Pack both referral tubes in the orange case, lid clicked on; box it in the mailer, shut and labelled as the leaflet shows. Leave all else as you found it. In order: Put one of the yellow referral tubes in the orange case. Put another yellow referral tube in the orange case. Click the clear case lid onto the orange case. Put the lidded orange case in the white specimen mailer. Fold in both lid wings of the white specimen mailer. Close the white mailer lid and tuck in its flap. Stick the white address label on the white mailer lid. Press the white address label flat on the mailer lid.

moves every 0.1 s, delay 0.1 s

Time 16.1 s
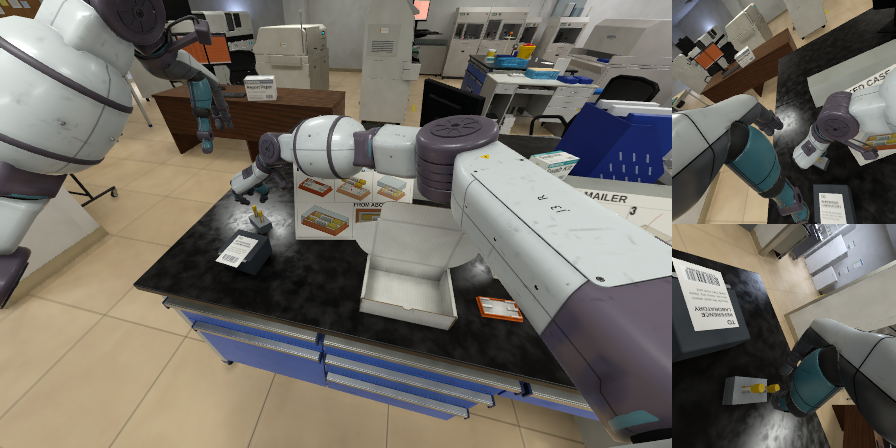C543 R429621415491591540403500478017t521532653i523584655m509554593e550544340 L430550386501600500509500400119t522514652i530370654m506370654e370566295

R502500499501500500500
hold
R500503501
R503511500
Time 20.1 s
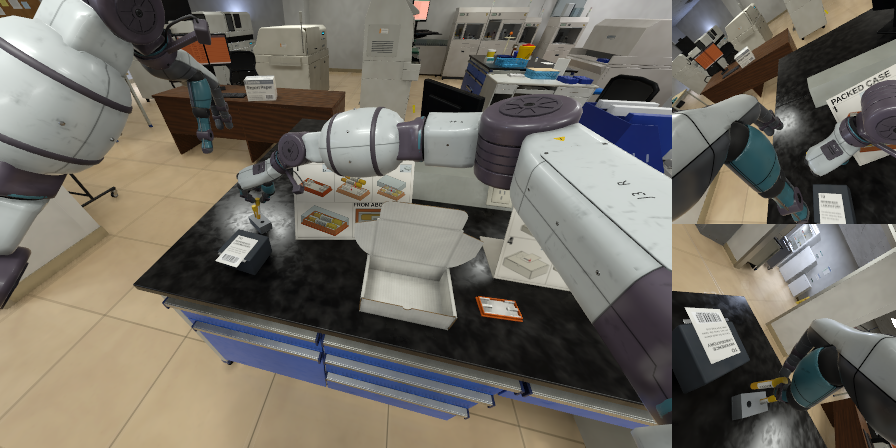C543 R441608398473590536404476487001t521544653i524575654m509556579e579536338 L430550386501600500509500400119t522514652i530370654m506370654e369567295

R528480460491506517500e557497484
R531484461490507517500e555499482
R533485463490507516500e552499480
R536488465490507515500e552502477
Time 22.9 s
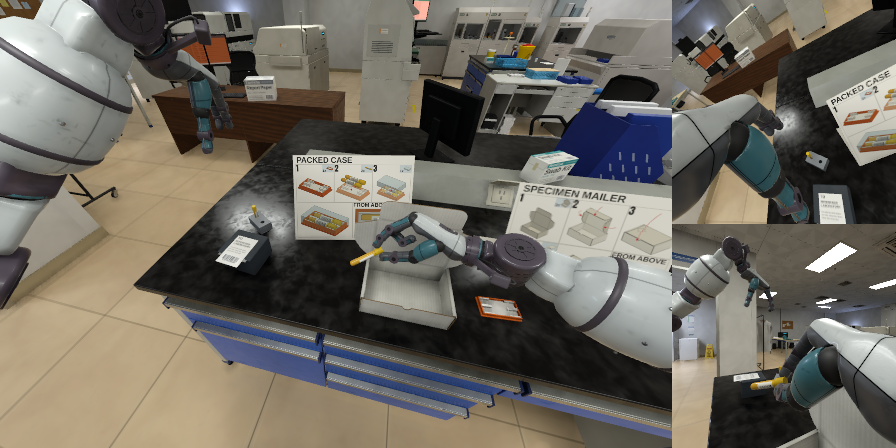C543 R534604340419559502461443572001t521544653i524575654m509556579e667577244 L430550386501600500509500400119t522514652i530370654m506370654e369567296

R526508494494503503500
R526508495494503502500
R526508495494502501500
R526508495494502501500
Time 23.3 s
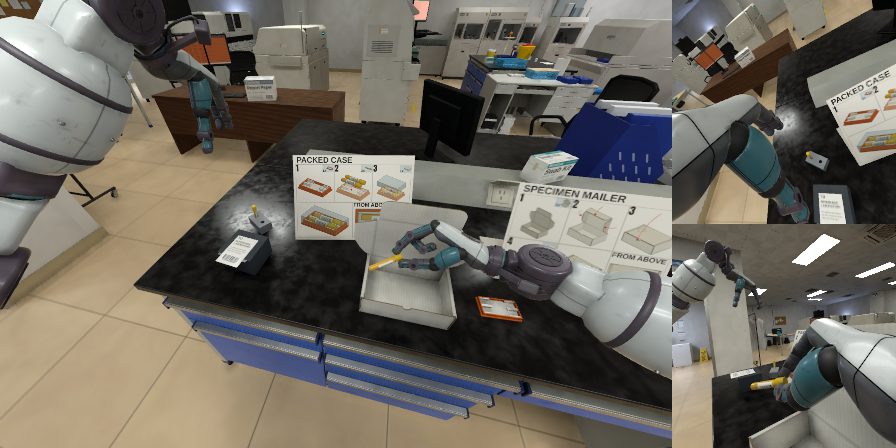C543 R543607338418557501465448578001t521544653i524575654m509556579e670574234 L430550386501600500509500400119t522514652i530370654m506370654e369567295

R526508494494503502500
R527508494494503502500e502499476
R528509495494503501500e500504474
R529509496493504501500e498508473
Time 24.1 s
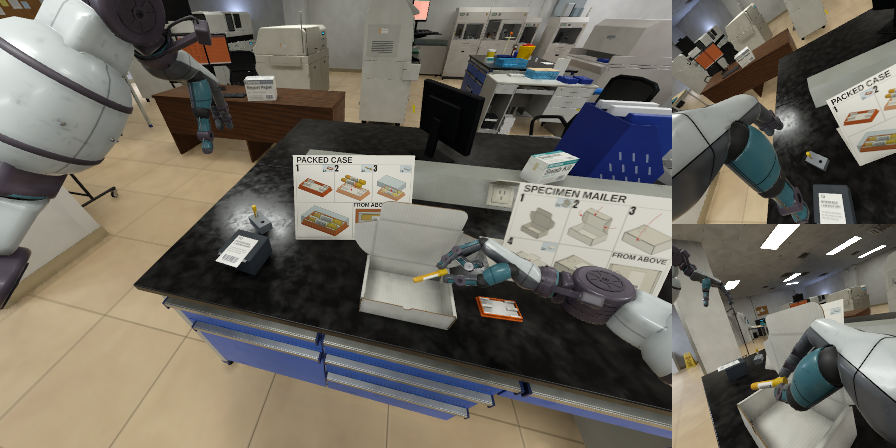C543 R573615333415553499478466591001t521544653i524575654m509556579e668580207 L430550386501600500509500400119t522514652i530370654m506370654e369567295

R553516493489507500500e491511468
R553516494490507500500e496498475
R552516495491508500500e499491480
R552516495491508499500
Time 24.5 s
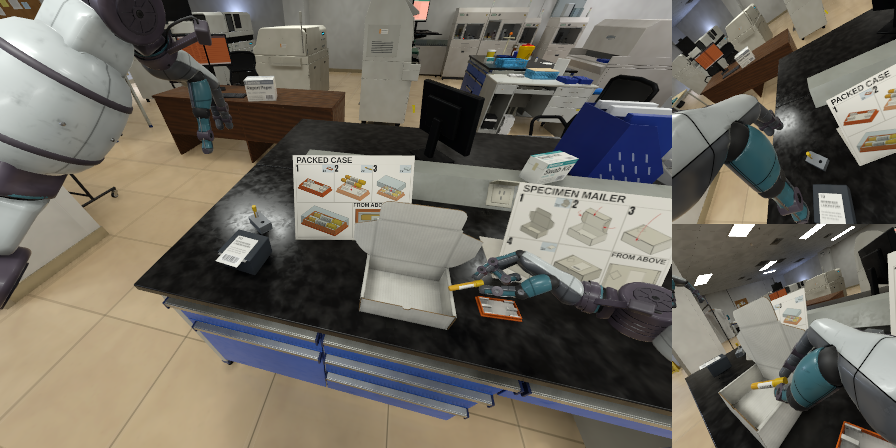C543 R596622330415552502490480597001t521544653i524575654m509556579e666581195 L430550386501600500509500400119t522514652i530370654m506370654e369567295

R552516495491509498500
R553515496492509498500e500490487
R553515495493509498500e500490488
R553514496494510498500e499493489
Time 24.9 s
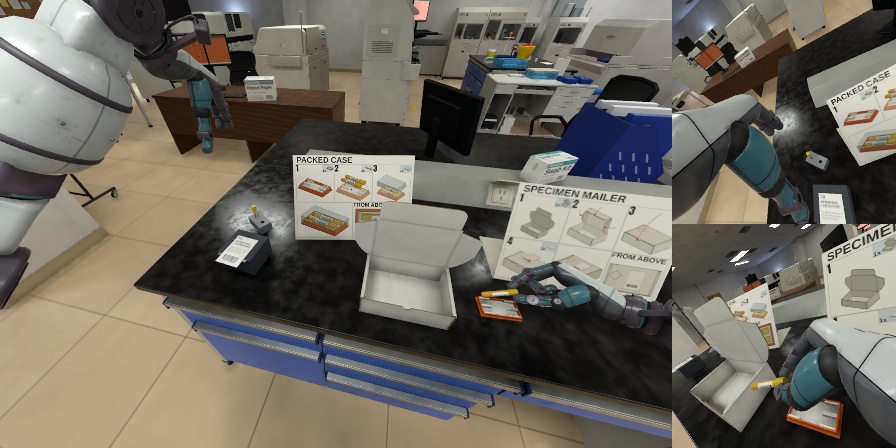C543 R622630328417555508505493600001t521544653i524575654m509556579e665578189 L430550386501600500509500400119t522514652i530370654m506370654e369567295

R552513496495511498500e499493490
R552513496495511497500e500492492
R541510497496508497500e501492495
R519505499498504498500e501495498
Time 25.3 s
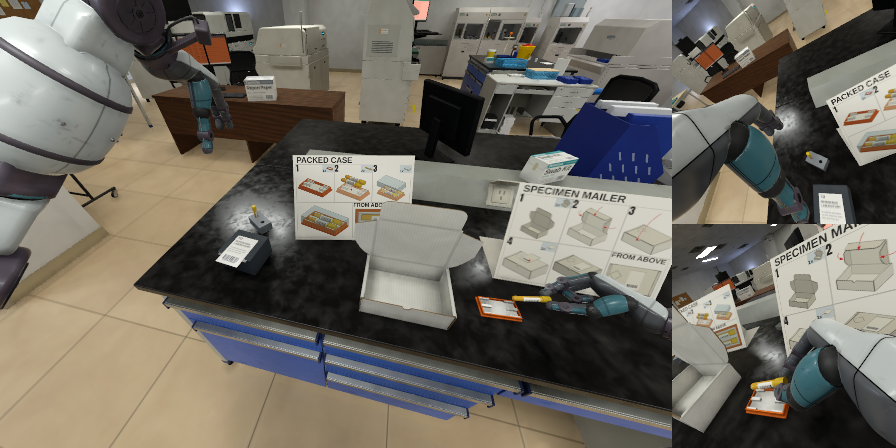C542 R641634327420558515517499598001t521544653i524575654m509556579e665575185 L430550386501600500509500400119t522514652i530370654m506370654e369567296

Re500499499
R499501501
hold
R500500500
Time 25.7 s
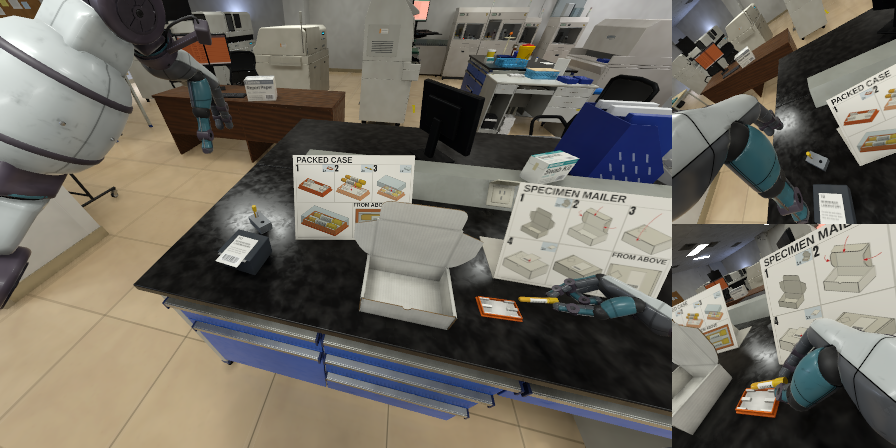C543 R642634327421559515518499598001t521544653i524575654m509556579e665575185 L430550386501600500509500400119t522514652i530370654m506370654e369567295

R492504500
R477511500499500499500
R468516501499501499500e501497500
R467517501500501499500e502497504
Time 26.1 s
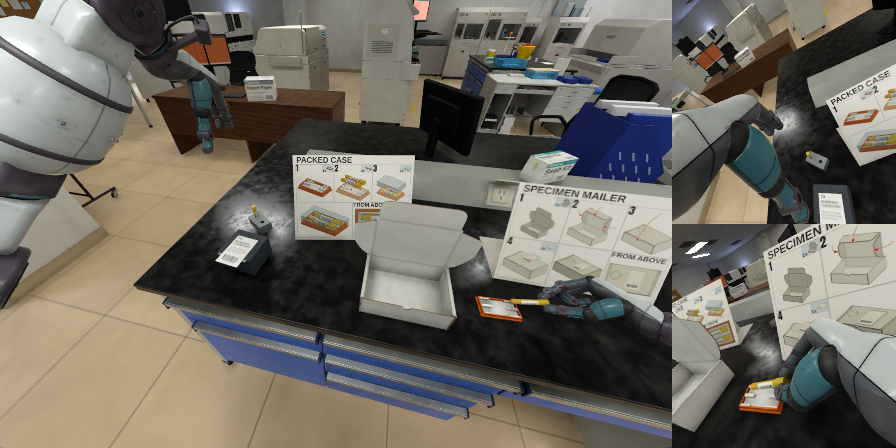C543 R634639327421560515519500598001t521544653i524575654m509556579e665574185 L430550386501600500509500400119t522514652i530370654m506370654e369567296

R474517501500501499500e501500503
R484515501
R491514501
R495515500
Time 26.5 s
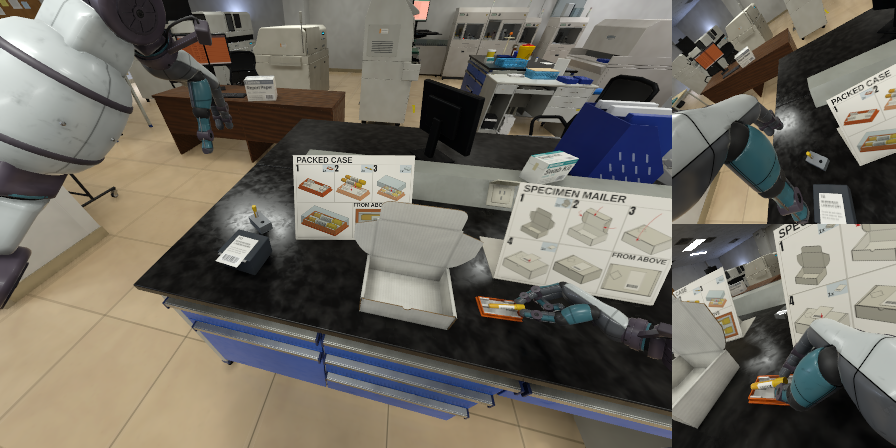C543 R626646327422560516519499598001t521544653i524575654m509556579e665576187 L430550386501600500509500400119t522514652i530370654m506370654e369567295

R498512500
R499506500
hold
hold
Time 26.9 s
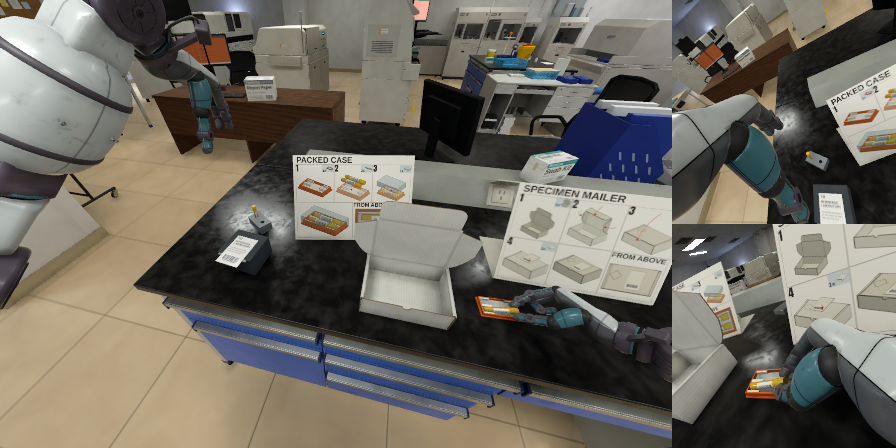C543 R625649327422560516519499598001t521544653i524575654m509556579e665578187 L430550386501600500509500400119t522514652i530370654m506370654e369567295

hold
Rt501503499i501496499
Rt499500500i500499500
Rt500499500i500501500
hold
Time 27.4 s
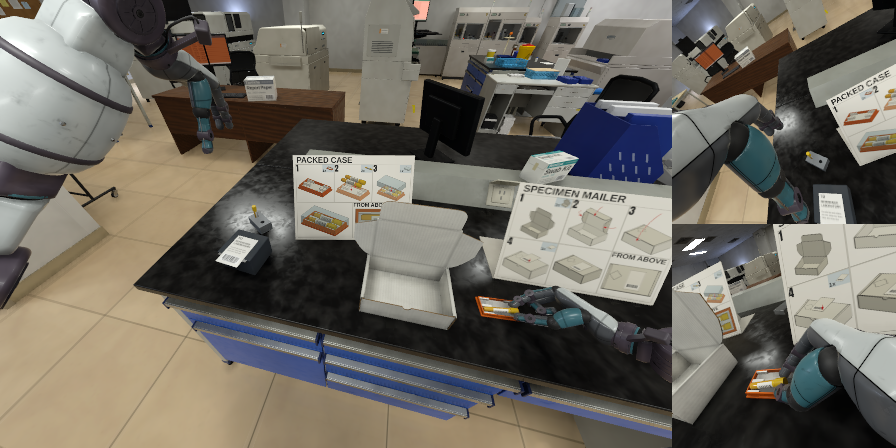C543 R625649327422560516519499598003t521542653i524576655m509556579e665578187 L430550386501600500509500400119t522514652i530370654m506370654e369567295

Rt501499500i500501500
Ri500501500
Rt500495500i499505500m500500501
Rt500494500i499506500m500501504
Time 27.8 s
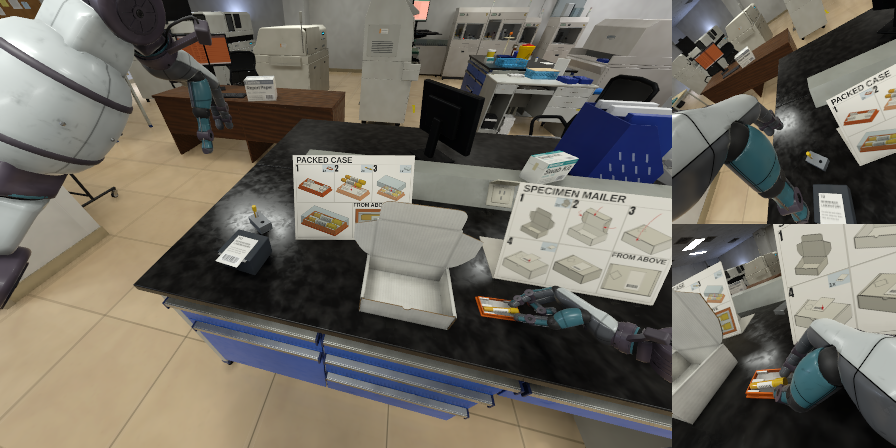C543 R625649327422560516519499598006t521540653i524578655m509556579e665578187 L430550386501600500509500400119t522514652i530370654m506370654e369567295

Rt500494500i499504500m500499508
Rm500499505
Rm500499507
Rm500499506
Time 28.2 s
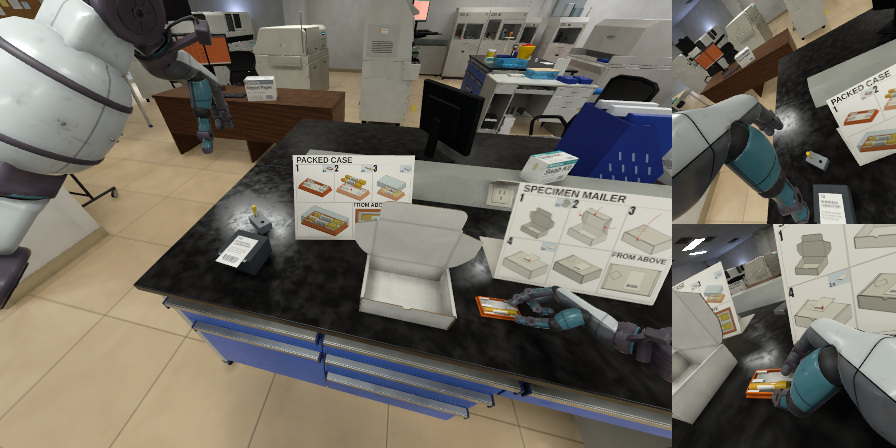C543 R625649327422560516519499598013t521535653i523582655m509555587e665578187 L430550386501600500509500400119t522514652i530370654m506370654e369567295

Rm500499505
Rm500500503
hold
R502494500t500497500i500502500 L500491500e498490501
R505483500 L500475500e494471502
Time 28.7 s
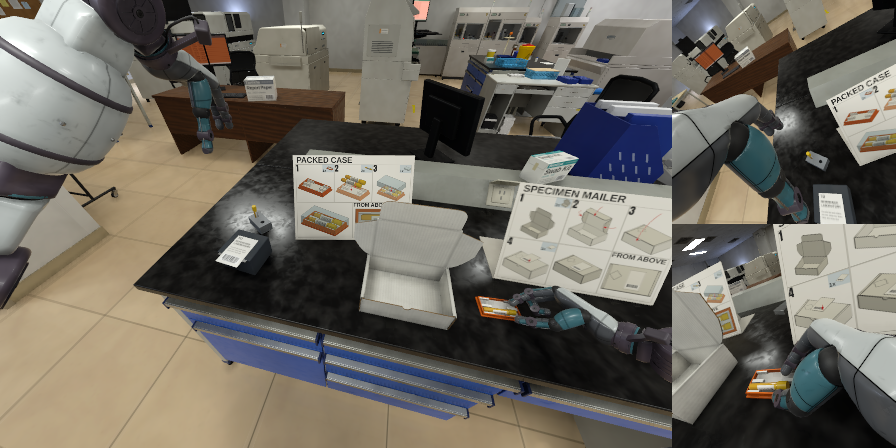C543 R625648327422560516519499598013t521534653i523582655m509554592e665577187 L430550386501600500509500400119t522514652i530370654m506370654e369565296

R504472498502498500500 L500462500e491456501
R499464494505496499500e498493487 L500459499e491452499
R486466492509495499500e492506483 L500468499e494463498
R469476491513492500500e485525482 L499484500e497482499
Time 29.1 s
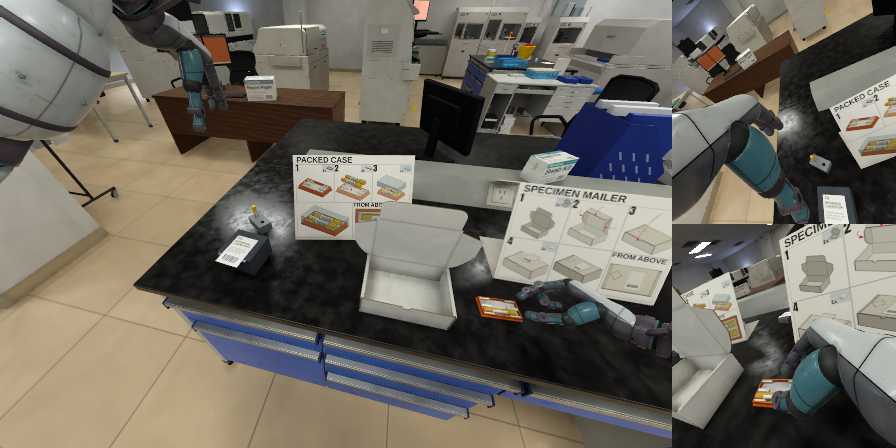C543 R625636326422560516516494599017t521532653i523584655m509554593e664575182 L430534386501600500509500400119t522514652i530370654m506370654e366547296

R457486491516490500500e480538484
R454489492517490500500e477542487
R453488493517490500500e476542490
R453489492517491500500e475542493
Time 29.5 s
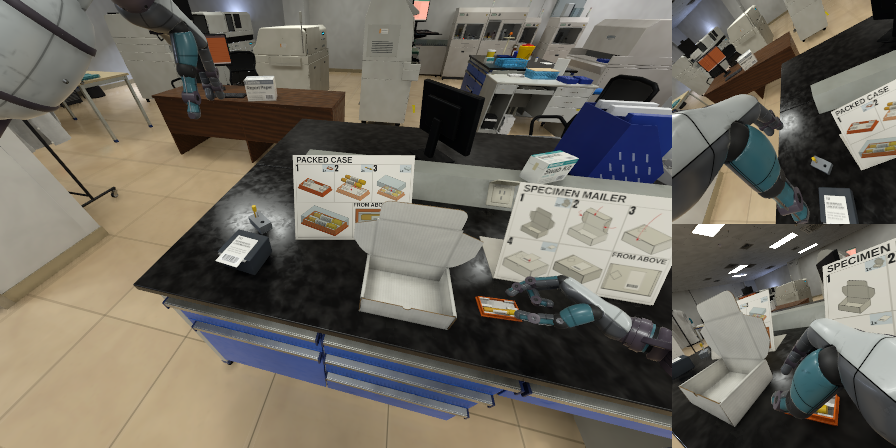C543 R607629322420557519502471596017t521532653i523584655m509554593e655591176 L430532386501600500510500400119t522514652i530370654m506370654e366546295

R453490492517491499500e474541495
R453490494518491498500e474539498
R452490495518492498500e475537502
R452492496517492498500e475536504
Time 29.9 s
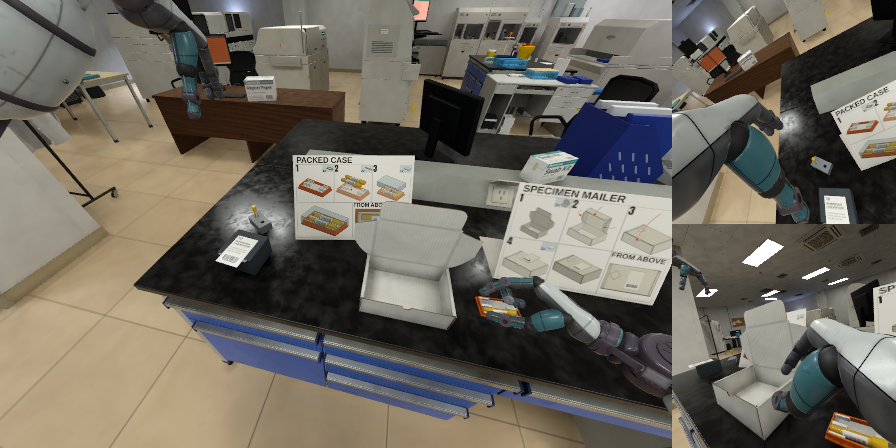C542 R587624319419554523489447584017t521532653i523584655m509554593e644608175 L430532386501600500510500400119t522514652i530370654m506370654e365546296

R451493497517493497500e475535507 L500501500
R450492499518493496500e475533510
R450494500518494496500e475532512
R449493502518495496500e476531515
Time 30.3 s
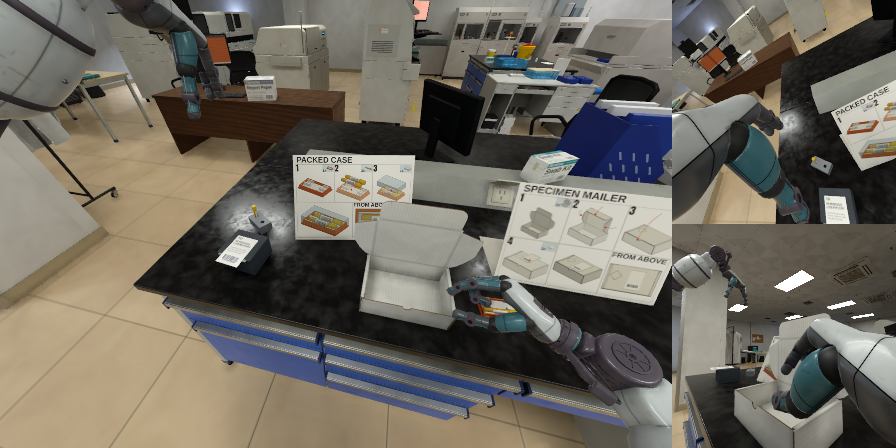C543 R563621318419551530477426563017t521532653i523584655m509554593e633622179 L430532386501600500510500400119t522514652i530370654m506370654e365546296

R447496503517495495500e477529518
R446496506517496494500e478528521
R446497508517497493500e479526524
R445498510517498493500e481524528
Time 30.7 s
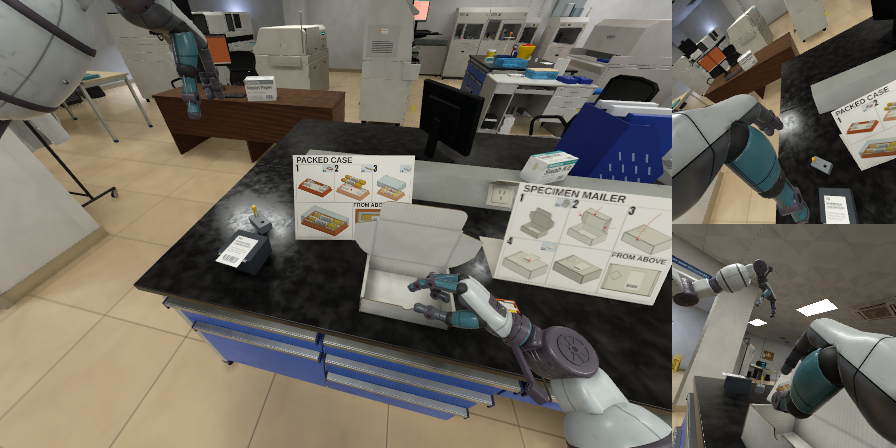C543 R542619320421549537468416543017t521532653i523584655m509554593e624634187 L430532386501600500510500400119t522514652i530370654m506370654e365546296

R446498514516499492500
R447500516514500492500
R448501519513501491500
R448501522512501490500
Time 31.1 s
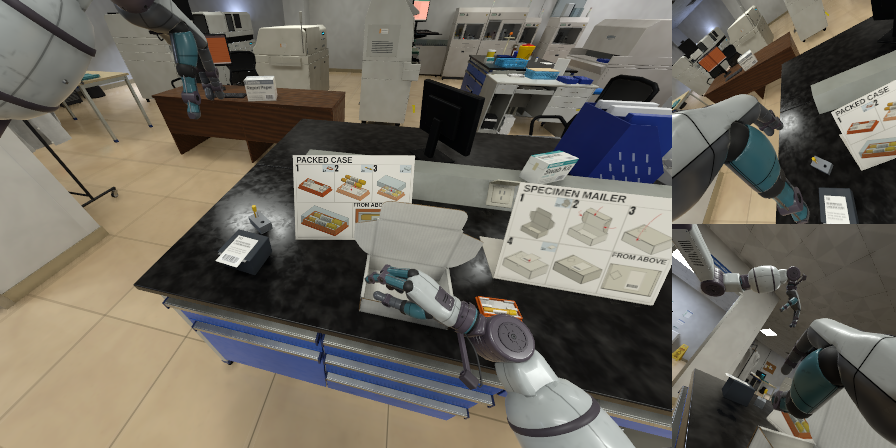C543 R516619328427548549456413521017t521532653i523584655m509554593e616643202 L430532386501600500509500400119t522514652i530370654m506370654e366546296

R449502524510502490500
R451503526509503489500
R453503529508503489500e472515547
R454502531506503488500e452522541
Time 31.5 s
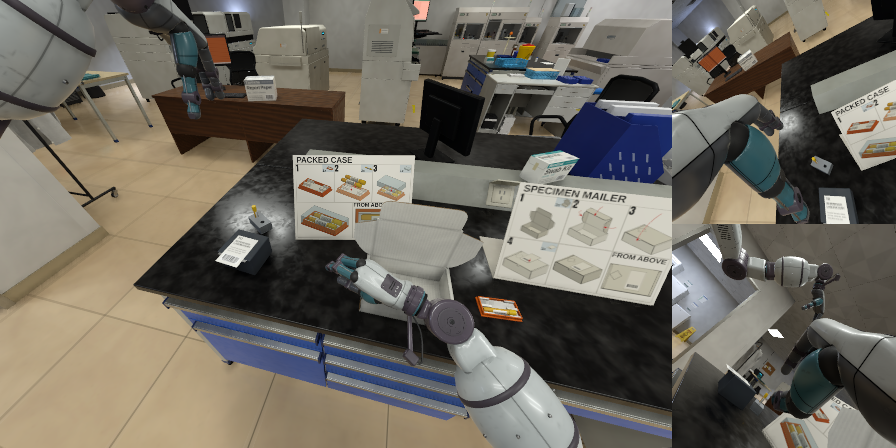C543 R497620338436551557444418511017t521532653i523584655m509554593e609648223 L430532386501600500510500400119t522514652i530370654m506370654e365546295

R454502533504504488500e439523538
R455503536503505487500e435519537
R457503537501504487500e435513539
R458502538500504486500e447504546
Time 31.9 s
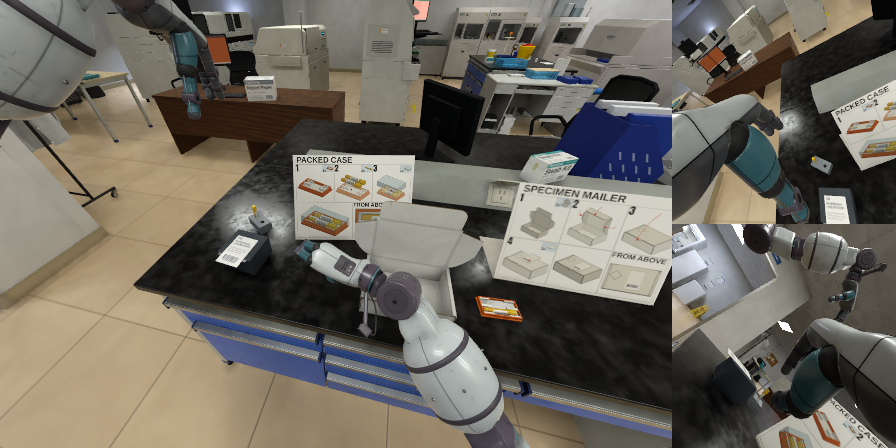C543 R478621353449557564431428509017t521532653i523584655m509554593e582656240 L430532386501600500510500400119t522514652i530370654m506370654e366546296

R459502540499504486500e467493559
R460502542497504486500e482482569
R462502543496504486500e488474575
R463501544496504486500e481471572
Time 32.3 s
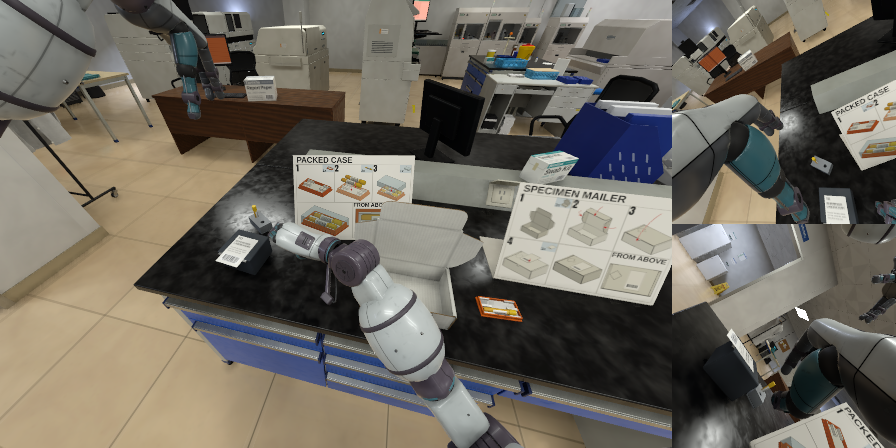C543 R461622371465567565418444514017t521532653i523584655m509554593e571650268 L430533386501600500510500400119t522514652i530370654m506370654e365546296

R464502545494503486500e467471562
R464500546493503486500
R465499547493503486500
R466500547491502486500
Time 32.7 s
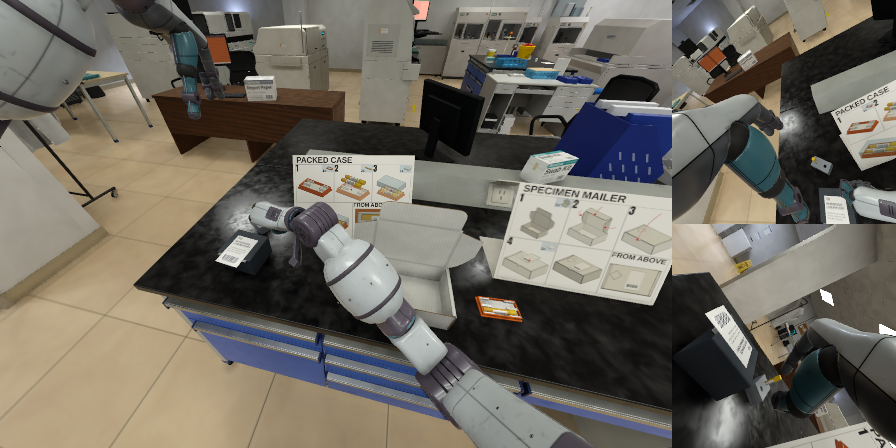C543 R446623390483578561409463521017t521532653i523584655m509554593e554637293 L430533386501600500510500400119t522514652i530370654m506370654e365546295

R468499547490502487500
R470499544491502488500e459450545
R472499541491502489500e469442546
R473498539491501489500e474433547
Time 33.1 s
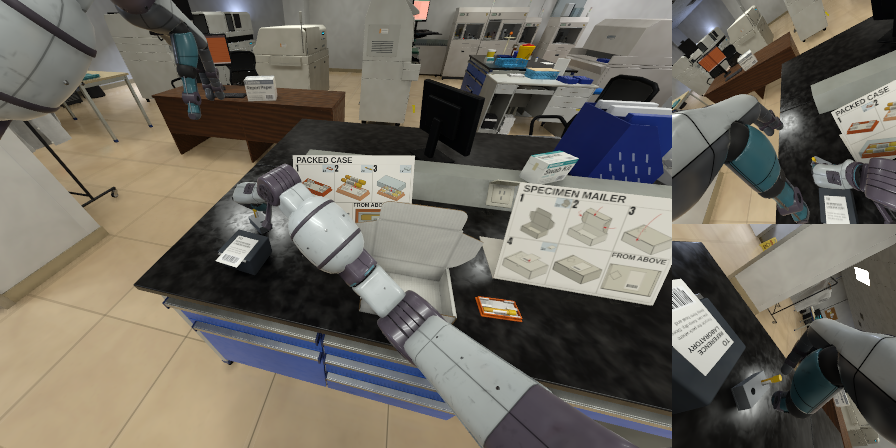C543 R432623409500587550405485527017t521531653i523584655m509554593e537614314 L430533386501600500510500400119t522514652i530370654m506370654e366546295

R475499540491501490500e471427542
R483500530493501493500e475444527
R494499515497501497500e489474511
Re500496502
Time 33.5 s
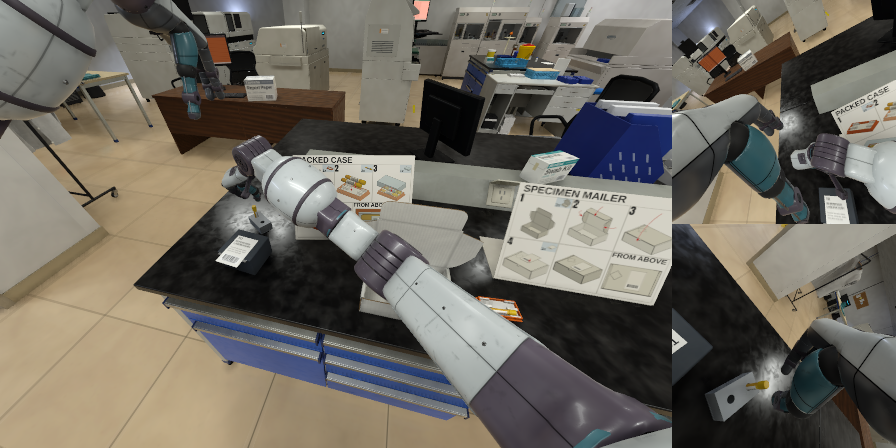C543 R424622422513591540404501529017t521532653i523584655m509554593e527592325 L430533386501600500510500400119t522514652i530370654m506370654e366546295

hold
hold
hold
hold
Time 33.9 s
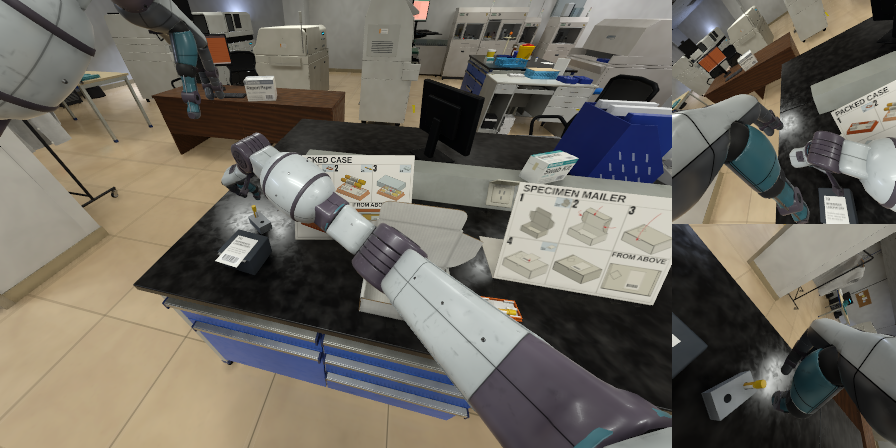C542 R424622422513591540404500529017t521531653i523584655m509554593e527592326 L430532386501600500509500400119t522514652i530370654m506370654e365546296

R499502500 L498501501
hold
R500501500
hold
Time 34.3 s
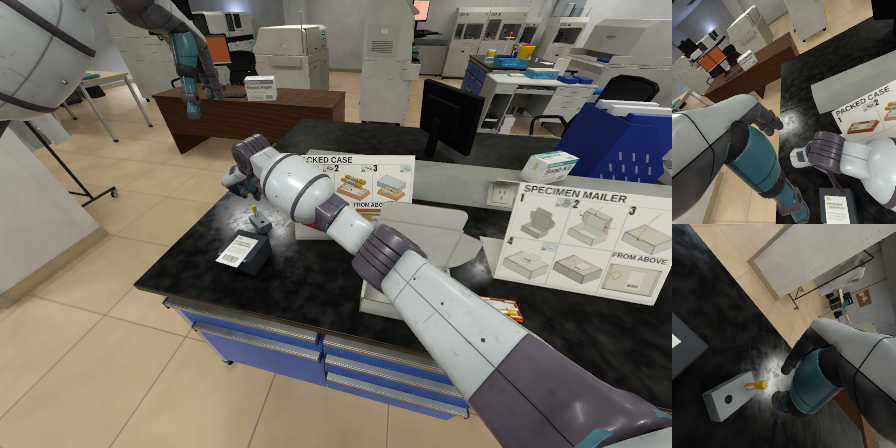C543 R424623422513591540404500529017t521532653i523584655m509554593e527592326 L430533386501600500509500400119t522514652i530370654m506370654e365546295

hold
R500510500e504500501
R500519499501501500500e509499502
R500521500e510498503
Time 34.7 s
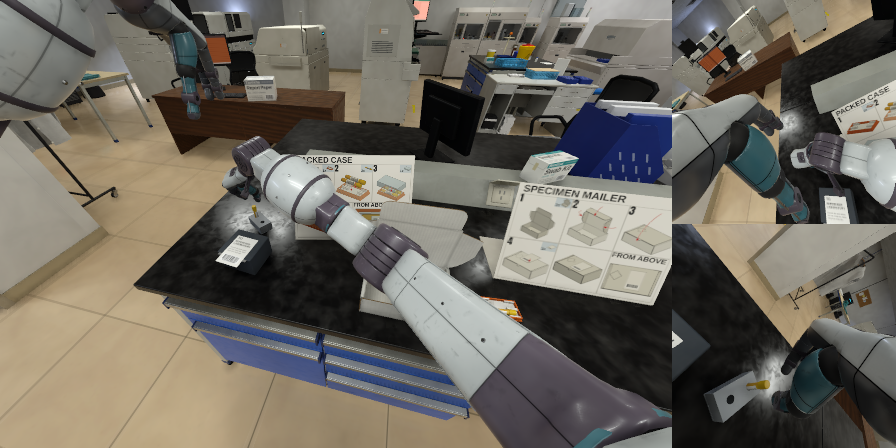C542 R424627422513591540405501530017t521532653i523584655m509554593e529592326 L430533386501600500509500400119t522514652i530370654m506370654e365546295

R500516500500500501500e509495505
R500515500e508494505
R500512500e507493505
R501508500e504495503
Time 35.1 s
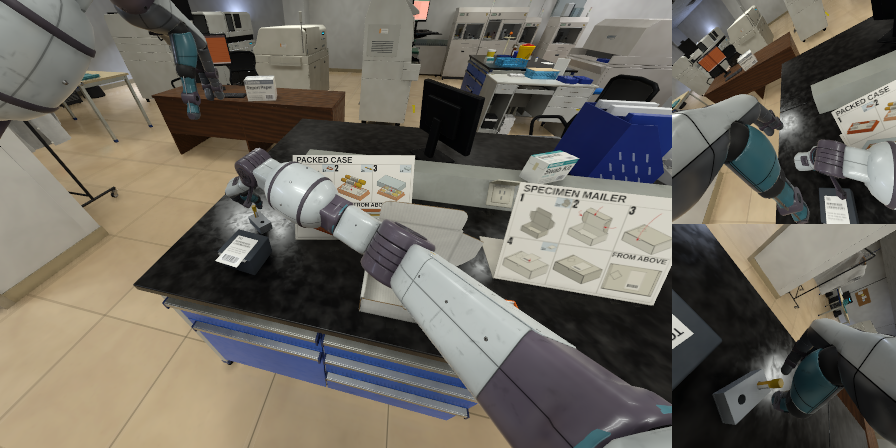C543 R423633422513590541405500530017t521532653i523584655m509554593e532589328 L430533386501600500509500400119t522514652i530370654m506370654e365546295

hold
hold
hold
hold
hold
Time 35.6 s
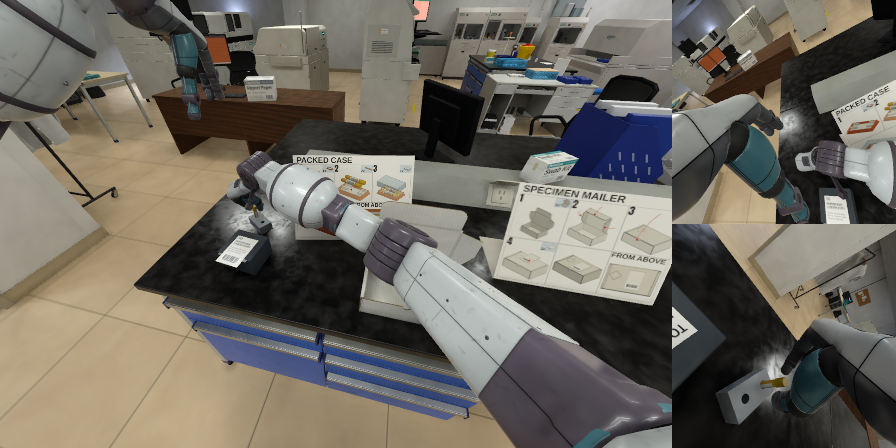C543 R424634422512591540405500530017t521532653i523584655m509554593e533589328 L430533386501600500509500400119t522514652i530370654m506370654e365546295

R500499500
R500498500
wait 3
Rt500503500i500498500
Rt500505500i500496500
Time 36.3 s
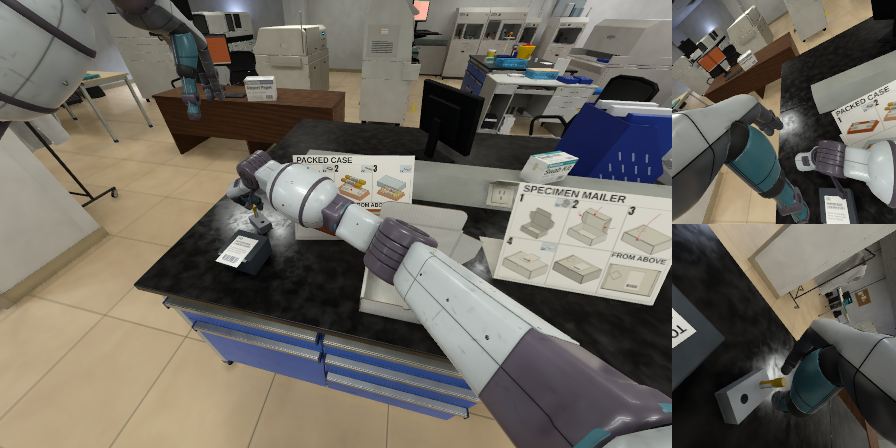C543 R424634422512591540405500530016t521532653i523583655m509554593e533589328 L430533386501600500509500400119t522514652i530370654m506370654e365546295

Rt500505500i500496500
Rt500504500i500496500
Rt500503500i500496500
Rt500503500i501496500
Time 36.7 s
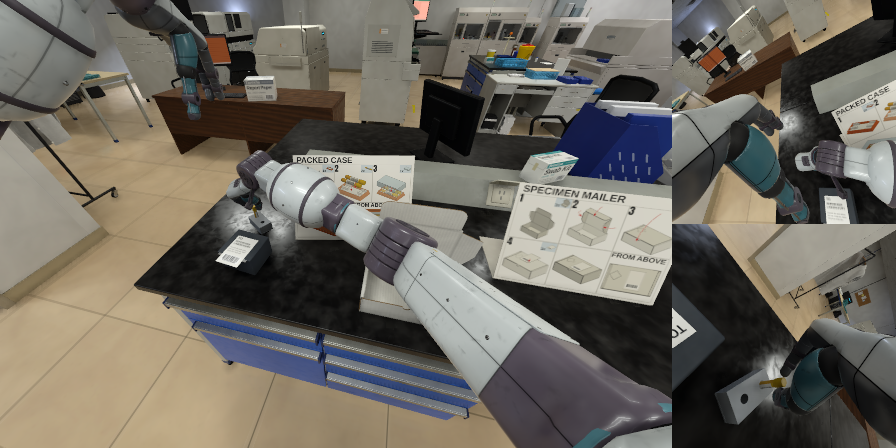C543 R424634422512591540405500530007t521538653i523578655m509554593e533589328 L430533386501600500509500400119t522514652i530370654m506370654e365546295

Rt500504500i501495500
Rt500504500i501496500
Rt500504500i500496500
Rt500499500i500499500
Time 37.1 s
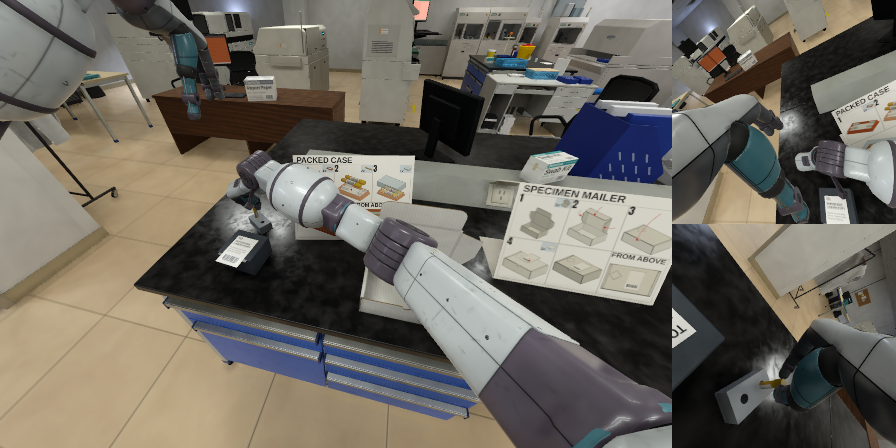C543 R424634422512591540405500530002t521541653i524574655m509554593e533589328 L430533386501600500509500400119t522514652i530370654m506370654e365546295

Rt500503499i500496499m500500499
R500500500t501507498i501493498m500499496
Rt501508498i501493498
Rt500508498i501492498m500500496
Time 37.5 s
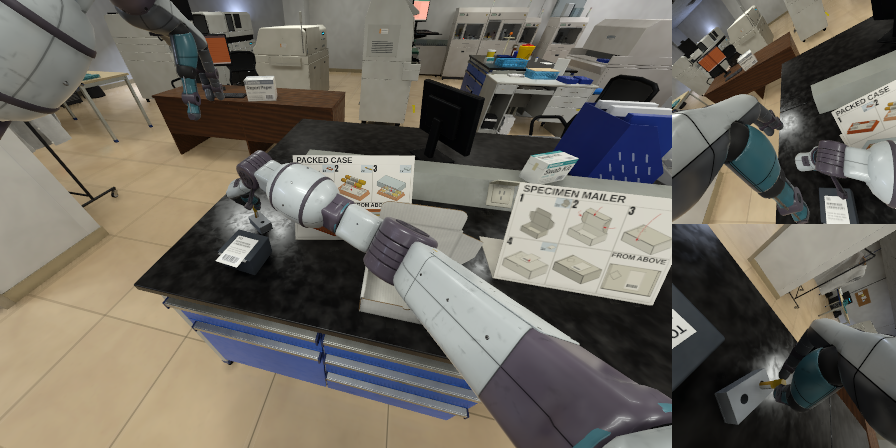C543 R424634422512591540405500530001t522542653i524573655m509554589e533589328 L430533386501600500509500400119t522514652i530370654m506370654e365546295

Rm500500496
Rm500500496
Rt501508498m500500496
R500495500m500500496
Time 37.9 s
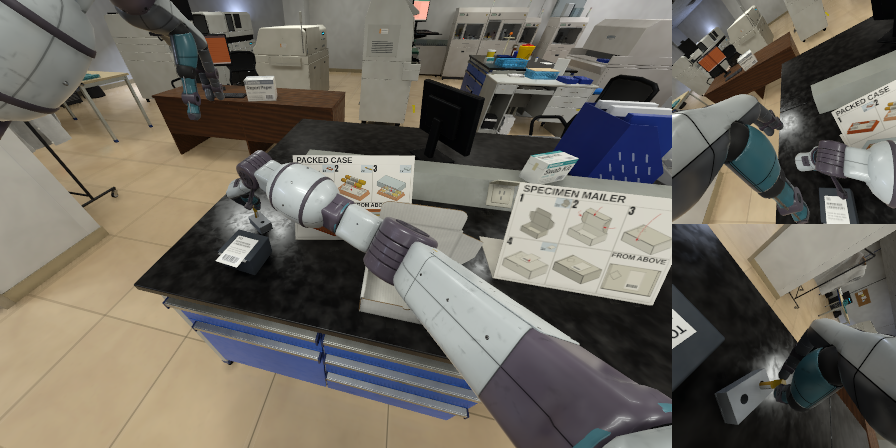C543 R424634422512591540405500530001t521542653i524572655m509554584e533589328 L430533386501600500509500400119t522514652i530370654m506370654e365546295

R500485500e505486507
R501473499m500500497e509478511
R502462496499501500500e510478510
R508460488497504502500m500501498e516488507
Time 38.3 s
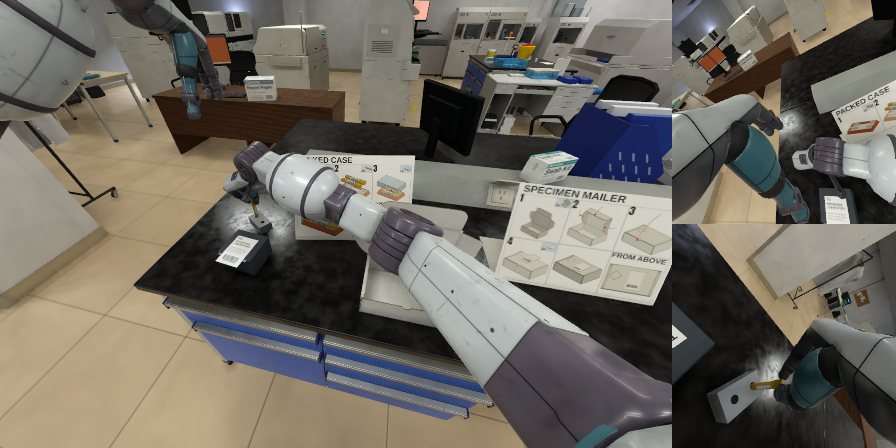C543 R424621421512591540405499531001t521542653i524572655m509554580e536582332 L430533386501600500509500400119t522514652i530370654m506370654e365546295

R516462476496507505500e530500504
R525468467495509508500m500502498e540509501
R531473463493511509500
R535477462493511508500
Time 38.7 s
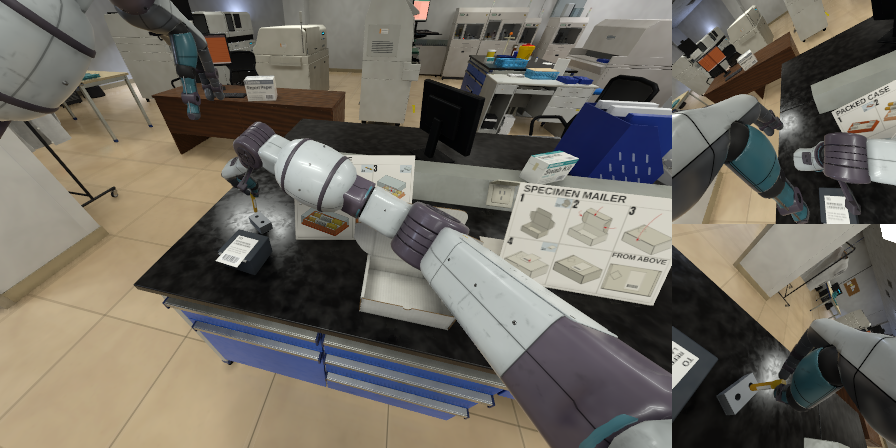C543 R433608409507594533410492543002t521542653i524572655m509556579e552584332 L430533386501600500509500400119t522514652i530370654m506370654e365546295

R537483462493511508500
R539486464493511508500e538524487
R542488465493510507500e537524485
R544491466493510507500e540521484
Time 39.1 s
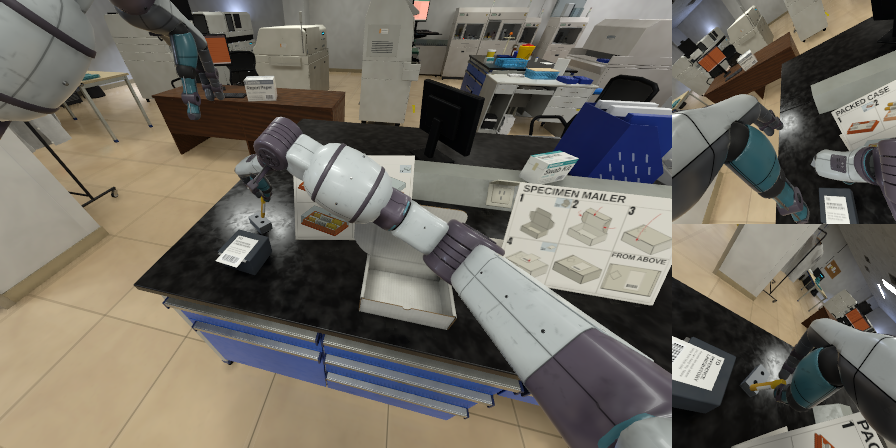C543 R452601390499597523420485559002t521542653i524572655m509556578e570594327 L430533386501600500509500400119t522514652i530370654m506370654e365546295

R546493467494510507500
R547495468494509507500
R548497469493509507500
R548499470493509507500
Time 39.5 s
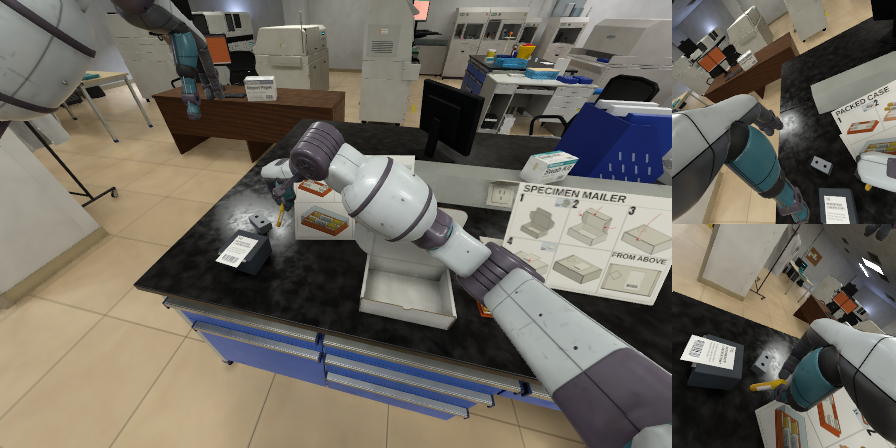C543 R469598378491598517430481569002t521542653i524572655m509556578e588602318 L430533386501600500509500400119t522514652i530370654m506370654e365546295

R549500471494509506500
R549502472494508506500
R550503473494508506500
R551504474494508507500e550505463
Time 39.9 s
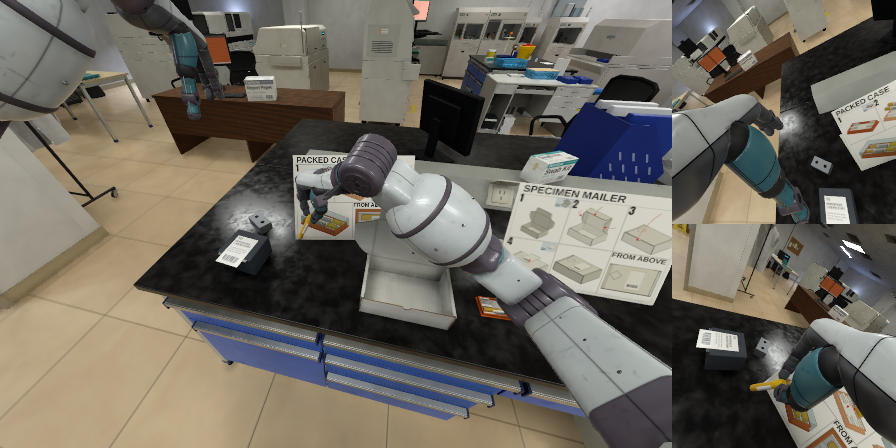C543 R490598366483598512441480579002t521542653i524572655m509556578e608608305 L430533386501600500509500400119t522514652i530370654m506370654e365546295

R552504474494508507500
R552505475494508507500
R552507476494508507500
R552508477494508507500
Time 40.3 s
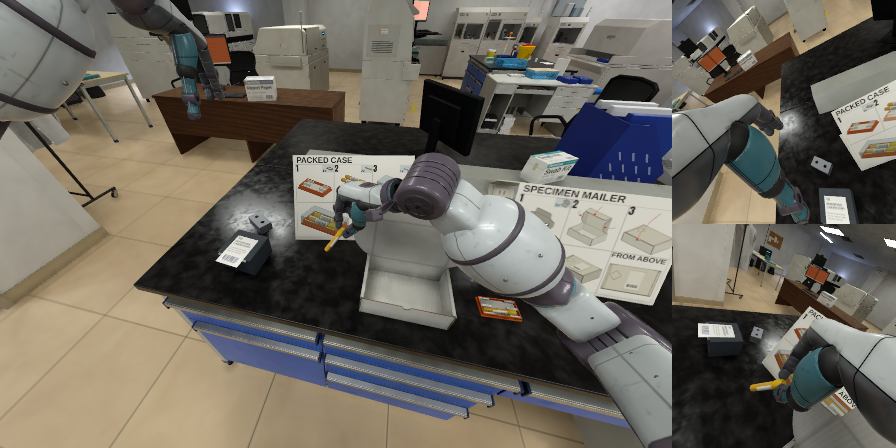C543 R512600355473596507454481586002t521542653i524572655m509556578e630608286 L430533386501600500509500400119t522514652i530370654m506370654e365546295

R553508478495508506500
R551509480495507506500
R547509482495506506500
R543508484495506506500
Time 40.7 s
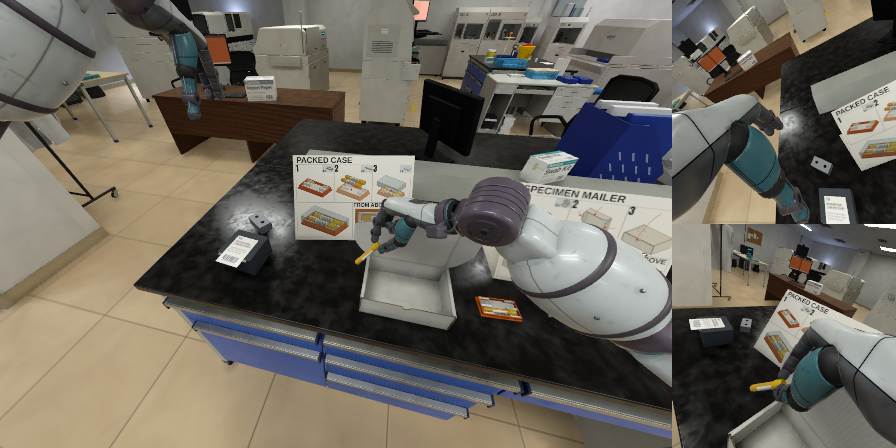C542 R533603346465593504465483592002t521542653i524572655m509556578e652600261 L430533386501600500509500400119t522514652i530370654m506370654e365546295

R536506488496505505500
R529506491497504504500
R525506492498504503500
R524506492498504503500
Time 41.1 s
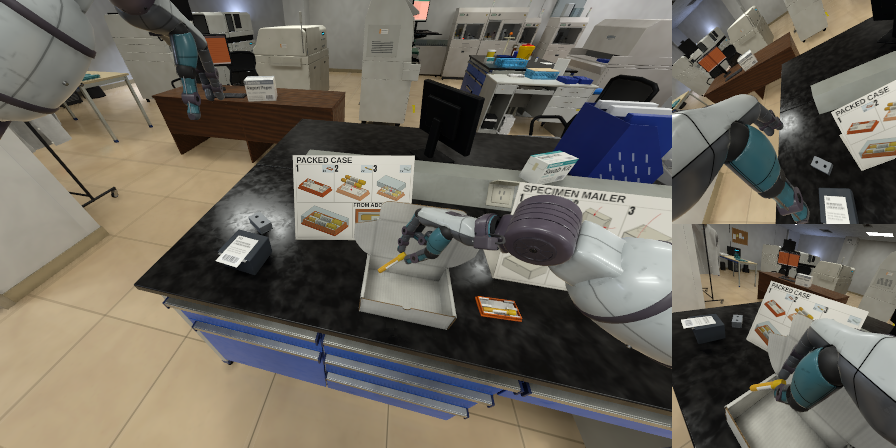C543 R547606341459591503472485595002t521542653i524572655m509556578e664587244 L430533386501600500509500400119t522514652i530370654m506370654e365546295

R524505493497503503500e514479471
R524505493497503503500e506496471
R523505494498503503500e498515469
R523506494498503503500e492527469
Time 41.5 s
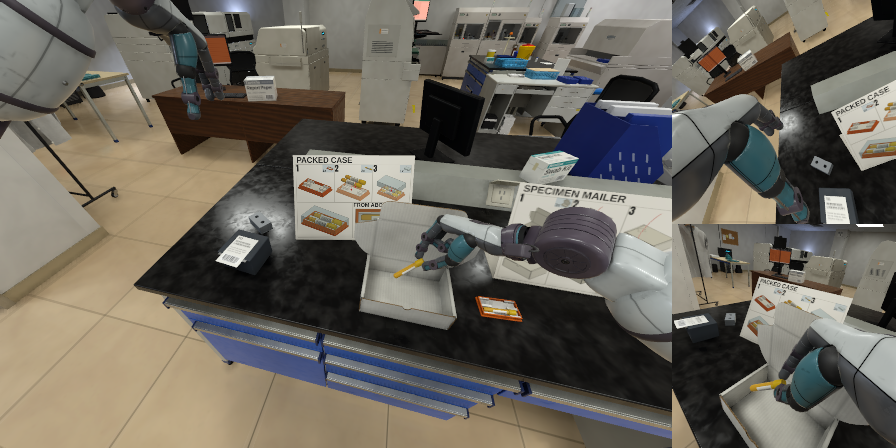C543 R558608338454589502478487597002t521542653i524572655m509556578e667585230 L430533386501600500509500400119t522514652i530370654m506370654e365546295

R525506494498504503500e488530468
R533509491497505504500e487527460
R542510489496506505500e487522454
R549513488495507506500e486520452
